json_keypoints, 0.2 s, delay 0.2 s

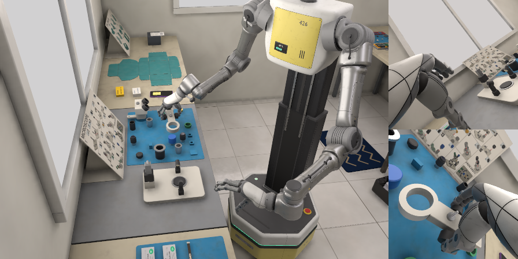R 380 -516 830, -9 -14 -99, 84 -54 0, 78, tips 11 5 134, 26 99 136, 7 99 135, -11 45 62. L 672 156 928, 30 -68 -67, -27 61 -74, 104, tips 9 10 133, 25 -112 135, 6 -113 135, -11 -113 131. Base. Camera 1396 696 1891, -57 -57 -59, -71 70 1
{"right": {"points": [390.4, -499.5, 948.7, 338.7, -489.7, 830.2, 421.6, -542.4, 830.3], "thumb": [11.0, 4.5, 133.8], "index": [25.6, 98.9, 135.8], "middle": [7.1, 98.9, 135.2], "ring": [-10.6, 44.9, 61.6]}, "left": {"points": [635.5, 237.3, 1007.9, 655.2, 193.6, 881.7, 688.6, 118.0, 973.7], "thumb": [8.8, 10.0, 133.1], "index": [24.9, -112.4, 134.9], "middle": [6.5, -112.6, 135.3], "ring": [-11.4, -113.3, 131.3]}, "base": [0.0, 0.0, 0.000]}

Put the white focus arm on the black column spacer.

{"right": {"points": [437.9, -444.3, 1005.4, 395.2, -450.6, 885.9, 475.2, -473.3, 887.5], "thumb": [11.1, 34.5, 130.8], "index": [24.5, 85.2, 136.1], "middle": [6.1, 83.1, 133.4], "ring": [-10.6, 47.1, 60.2]}, "left": {"points": [635.4, 237.9, 1007.9, 655.1, 194.2, 881.6, 688.5, 118.6, 973.7], "thumb": [8.8, 9.9, 133.1], "middle": [6.5, -112.5, 135.3]}}
